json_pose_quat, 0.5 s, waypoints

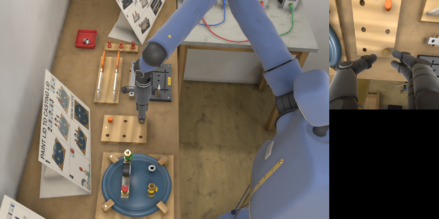R 666 -203 90, 0 1 -100, 20 -98 -1, 38, tips 0 -31 176, 15 30 178, -15 30 178. Base. Camera 467 826 1389, 6 -63 -77, -98 -19 7
{"arm": {"position": [0.666, -0.203, 0.090], "rotation": [0.003, -0.995, -0.098, 0.000], "gripper": 0.038, "thumb": [0.000, -0.031, 0.176], "index": [0.015, 0.030, 0.178], "middle": [-0.015, 0.030, 0.178]}, "base": [0.000, 0.000, 0.000]}

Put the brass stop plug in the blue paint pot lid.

{"arm": {"position": [0.666, -0.205, 0.042], "rotation": [-0.001, -0.996, -0.094, -0.004], "middle": [-0.015, 0.029, 0.178]}}
